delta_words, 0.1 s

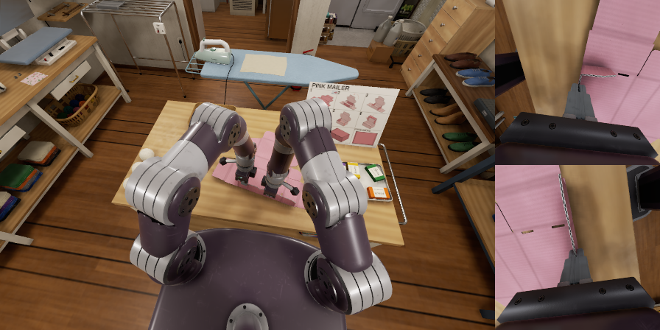R 100 790 358, -2 100 4, -36 3 -93, 2. L -12 764 401, -3 100 -5, 35 5 94, 2. Base. Camera 849, 0 84 54, 100 0 0

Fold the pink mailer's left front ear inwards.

R left 3 ccw 1 close 2 L right 9 down 3 away 1 tipaway 1 ccw 1 tipright 1 close 2 B500500500
